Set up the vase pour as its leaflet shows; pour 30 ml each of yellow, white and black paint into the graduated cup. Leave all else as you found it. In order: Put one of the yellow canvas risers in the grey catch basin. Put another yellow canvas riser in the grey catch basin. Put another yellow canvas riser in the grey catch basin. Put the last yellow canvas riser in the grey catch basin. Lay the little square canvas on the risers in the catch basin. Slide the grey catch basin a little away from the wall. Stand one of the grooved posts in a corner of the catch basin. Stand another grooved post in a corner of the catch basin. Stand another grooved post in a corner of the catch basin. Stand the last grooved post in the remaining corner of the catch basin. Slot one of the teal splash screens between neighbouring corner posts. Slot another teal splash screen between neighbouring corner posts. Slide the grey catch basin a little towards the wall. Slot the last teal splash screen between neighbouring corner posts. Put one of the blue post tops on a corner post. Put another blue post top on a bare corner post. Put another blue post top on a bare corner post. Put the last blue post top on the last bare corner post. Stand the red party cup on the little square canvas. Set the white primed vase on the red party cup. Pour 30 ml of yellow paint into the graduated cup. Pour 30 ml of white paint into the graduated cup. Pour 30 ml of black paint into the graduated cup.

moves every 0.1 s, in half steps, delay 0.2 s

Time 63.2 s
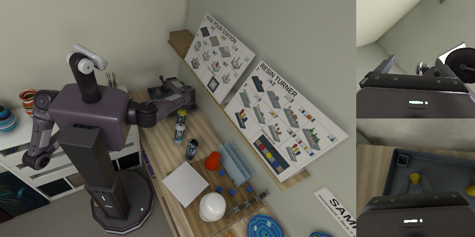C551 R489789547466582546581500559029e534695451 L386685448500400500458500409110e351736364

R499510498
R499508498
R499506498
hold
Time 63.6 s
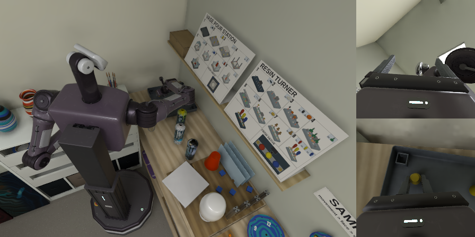C551 R489791546467582546581500559029e533697452 L386685448500400500458500409110e351736364

hold
R499498498500500500517
hold
hold
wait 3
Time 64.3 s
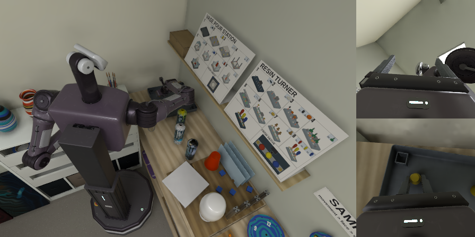C551 R489792546466582546581500559029e532697452 L386685448500400500458500409110e351736364

hold
hold
R499476498
R499452496500502500500
R499432481495510503500
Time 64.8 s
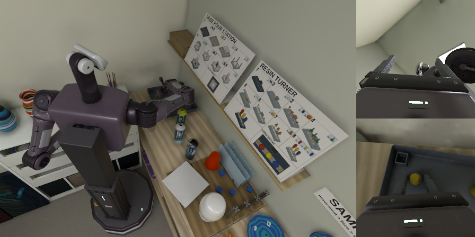C551 R489792547466582546581500559046e532697452 L386685448500400500458500409110e351736364

R500428461488520504504
R501430441481534504500
R498438423475544505500
R497442415475548505500
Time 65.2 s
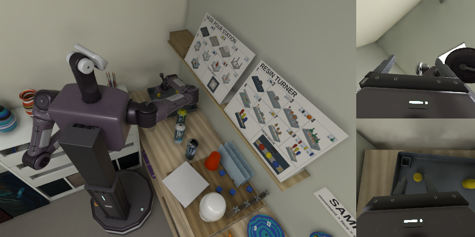C551 R489779543469584545585504552046e538691448 L386685448500400500458500409110e351736364

R499442413476550504500e524472471
R499440413478552503500e517470479
R499442413477552501500e513470487
R499442413477552501500e509476492
